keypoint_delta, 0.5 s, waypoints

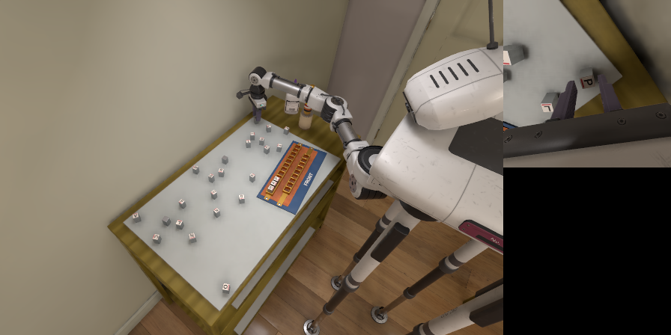R 35 911 1112, 0 100 1, -37 -1 93, 33. Base. Camera 967, 1 76 65, 100 -1 0

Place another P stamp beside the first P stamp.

R499513500488500532513501471 B500500500
